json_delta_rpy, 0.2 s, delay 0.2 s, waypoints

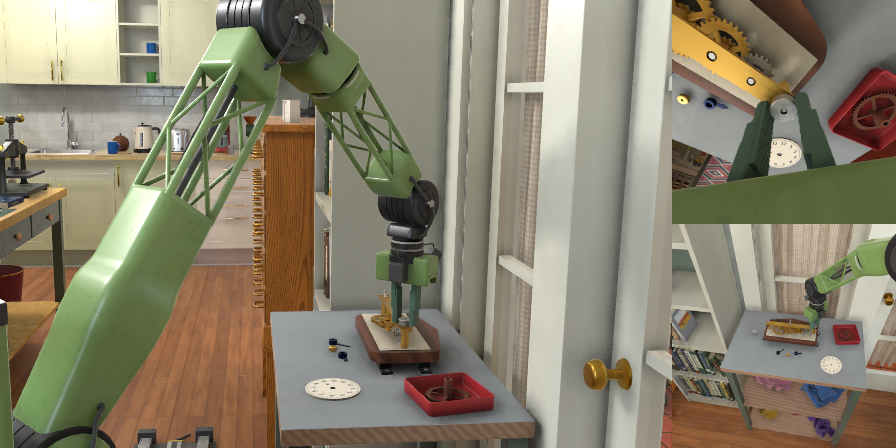R 786 1 90, 0 0 -100, 19 -98 0, 25. Base. Camera -353 -889 526, 72 68 -16, 69 -72 1

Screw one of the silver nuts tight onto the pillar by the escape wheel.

{"arm": {"position": {"x": 0.0, "y": 0.1, "z": 0.0}, "rotation": {"roll": 0.0, "pitch": 0.0, "yaw": 24.6}, "grip": 0.30}, "base": {"forward": 0.0, "left": 0.1, "turn_left": 0.0}}
